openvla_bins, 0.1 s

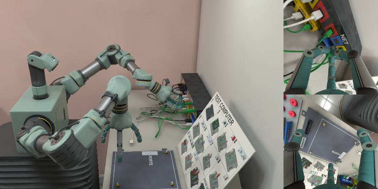R -79 193 1138, 0 91 41, -2 -41 91, 142, tips 0 -82 147, 71 41 147, -71 41 147. L 203 54 1560, 81 53 25, 59 -74 -32, 6, tips 0 8 142, 12 -3 143, -12 -3 143. Base. Camera 805, 0 -91 -41

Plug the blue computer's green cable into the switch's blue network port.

128 128 128 128 128 128 255 128 128 128 128 128 128 128 128 128 131 129 129 128 129 127 11 128 128 128 128 128 128 128 128 128 128 128 128
